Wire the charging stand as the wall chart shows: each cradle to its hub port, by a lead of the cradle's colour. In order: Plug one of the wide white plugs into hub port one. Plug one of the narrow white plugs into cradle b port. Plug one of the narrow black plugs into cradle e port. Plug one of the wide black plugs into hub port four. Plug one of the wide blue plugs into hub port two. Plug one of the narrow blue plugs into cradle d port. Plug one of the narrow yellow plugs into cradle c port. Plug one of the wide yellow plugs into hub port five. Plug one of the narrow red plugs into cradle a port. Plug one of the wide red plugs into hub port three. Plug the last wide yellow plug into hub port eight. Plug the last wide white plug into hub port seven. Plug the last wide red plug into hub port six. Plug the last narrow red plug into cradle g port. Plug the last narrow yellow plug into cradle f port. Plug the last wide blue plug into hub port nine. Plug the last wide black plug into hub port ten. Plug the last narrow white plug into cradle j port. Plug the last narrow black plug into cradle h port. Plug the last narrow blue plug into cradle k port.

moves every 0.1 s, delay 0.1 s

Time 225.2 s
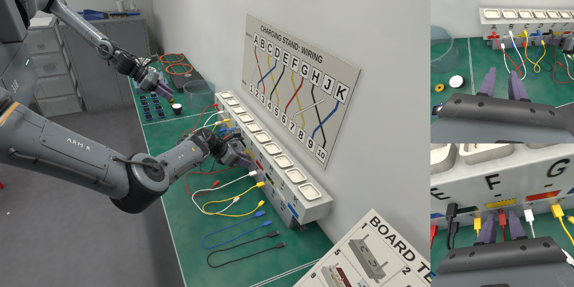C537 R533664437571564528537500407030e467595342 L456631503577564502503500400030e345541523

R479481493
R474477489
R472476489
R470475489
R470475489
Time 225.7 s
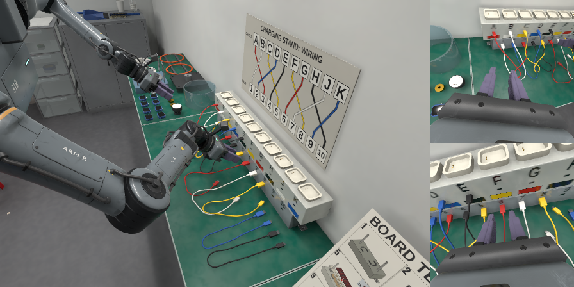C537 R520653432571564528537501407030e469595332 L456631503577564502503500400030e345541523

R471474489
R471476489499499500500
R474485486499494500500
R478498481500489500500
R481514476500486500500e500493462
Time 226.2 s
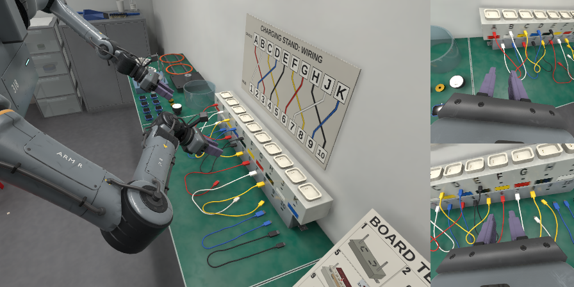C537 R505642425569564533542500409030e472591320 L456631503577564502503500400030e345541523

R483525474500484500500e498493462
R482530473500483500500e497491464
R483529474500483500500
R485525477500486500500
R489520483500489500500
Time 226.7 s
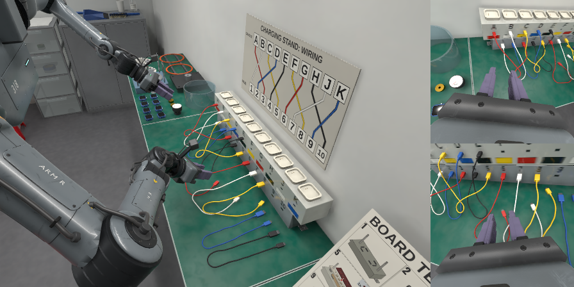C537 R496656410556564552568500426030e472587300 L456631503577564502503500400030e345541523

R494511491501494500500
R498503497500498500500
hold
hold
hold
